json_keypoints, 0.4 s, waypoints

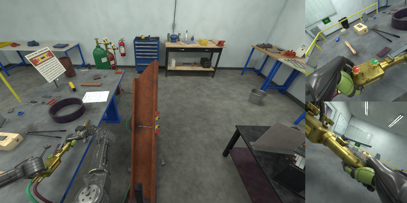R 626 -244 932, 14 55 -82, 57 63 52, 0, tips 76 59 100, 20 34 83, 6 28 74, -8 24 72, -19 26 74. L 466 -98 1044, 14 -22 -97, -80 -60 2, 39, tips 14 -12 125, 15 -86 125, 7 -45 63, -10 -43 56, -22 -42 51. Base. Camera -227 -251 1812, 54 -58 -61, -73 -68 0
{"right": {"points": [609.5, -310.3, 1031.2, 620.2, -250.3, 927.3, 631.7, -237.7, 937.7], "thumb": [75.6, 58.8, 100.0], "index": [20.1, 33.9, 82.7], "middle": [5.6, 27.9, 74.2], "ring": [-8.1, 24.5, 72.3], "little": [-19.0, 25.6, 73.5]}, "left": {"points": [449.7, -72.2, 1159.6, 442.8, -115.9, 1044.2, 489.5, -80.3, 1042.9], "thumb": [14.1, -11.5, 124.6], "index": [14.7, -85.9, 125.1], "middle": [6.5, -44.7, 62.6], "ring": [-10.1, -42.7, 55.9], "little": [-22.1, -42.2, 50.5]}, "base": [0.0, 0.0, 0.000]}

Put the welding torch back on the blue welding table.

{"right": {"points": [611.3, -310.8, 1026.7, 618.4, -249.7, 923.2, 630.1, -237.2, 933.4], "thumb": [68.2, 79.2, 89.2], "index": [19.6, 31.2, 79.7], "middle": [5.6, 28.9, 70.5], "ring": [-8.2, 24.8, 70.3], "little": [-16.4, 25.2, 68.5]}, "left": {"points": [449.4, -72.1, 1150.3, 448.0, -111.2, 1034.8, 483.1, -85.2, 1033.8], "thumb": [11.3, -47.2, 116.5], "index": [18.9, -49.8, 117.5]}, "base": [-0.2, -0.2, 0.000]}
